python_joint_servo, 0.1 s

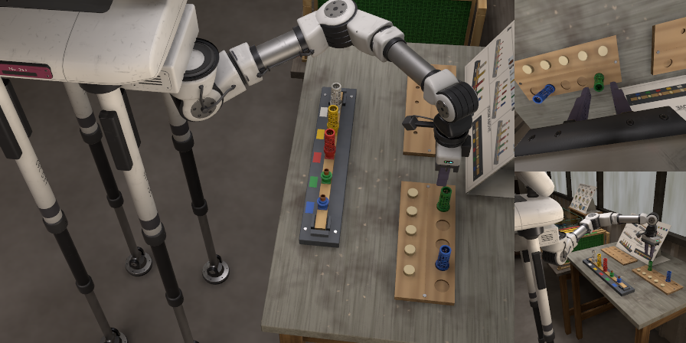R joints -33 105 87 82 75 95 128, 803 -94 1007, -1 0 -100, -2 100 0, 36. Torso joints 619. Base. Camera 683 -1177 2352, -16 60 -78, 98 18 -7
arm.servo_j([-0.576, 1.826, 1.518, 1.438, 1.316, 1.666, 2.240])
arm.gripper.move(0.036)
torso.move(0.619)
base.move(0.000, 0.000, 0.000)

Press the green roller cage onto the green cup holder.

arm.servo_j([-0.539, 1.796, 1.549, 1.390, 1.352, 1.636, 2.260])
